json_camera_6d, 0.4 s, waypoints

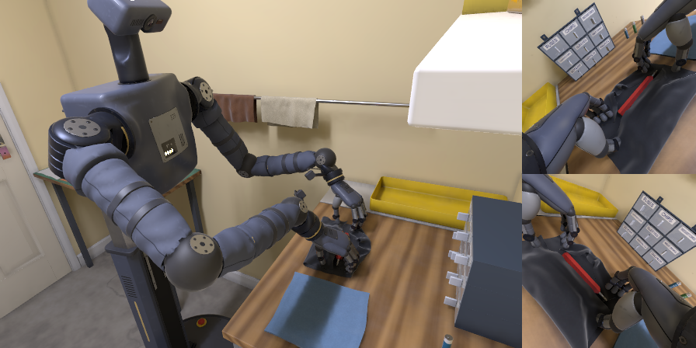R 205 239 862, 12 83 54, 99 -6 -13, 50, tips 15 15 125, 21 79 125, 4 79 125, -12 79 122, -28 82 109. L 273 162 1005, 1 94 34, -69 -24 68, 41, tips 15 -19 124, 21 -75 126, 4 -75 125, -13 -76 122, -28 -77 109. Base. Camera 768, -8 -89 -44
{"right": {"position": [0.205, 0.239, 0.862], "rotation": [0.075, -0.553, 0.830, 0.990, -0.056, -0.127], "gripper": 0.050, "thumb": [0.015, 0.015, 0.125], "index": [0.021, 0.079, 0.125], "middle": [0.004, 0.079, 0.125], "ring": [-0.012, 0.079, 0.122], "little": [-0.028, 0.082, 0.109]}, "left": {"position": [0.273, 0.162, 1.005], "rotation": [-0.724, 0.244, -0.645, -0.689, -0.239, 0.684], "gripper": 0.041, "thumb": [0.015, -0.019, 0.124], "index": [0.021, -0.075, 0.126], "middle": [0.004, -0.075, 0.125], "ring": [-0.013, -0.076, 0.122], "little": [-0.028, -0.077, 0.109]}, "base": [0.000, 0.000, 0.000]}

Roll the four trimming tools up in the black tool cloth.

{"right": {"position": [0.206, 0.247, 0.865], "rotation": [0.075, -0.553, 0.830, 0.990, -0.056, -0.127], "gripper": 0.050, "thumb": [0.015, 0.014, 0.125], "index": [0.021, 0.079, 0.125], "middle": [0.004, 0.079, 0.125], "ring": [-0.012, 0.080, 0.122], "little": [-0.028, 0.082, 0.109]}, "left": {"position": [0.274, 0.171, 1.009], "rotation": [-0.724, 0.245, -0.645, -0.690, -0.238, 0.684], "gripper": 0.041, "thumb": [0.015, -0.019, 0.124], "index": [0.021, -0.075, 0.126], "middle": [0.004, -0.074, 0.125], "ring": [-0.013, -0.075, 0.122], "little": [-0.028, -0.077, 0.109]}, "base": [0.000, 0.000, 0.000]}
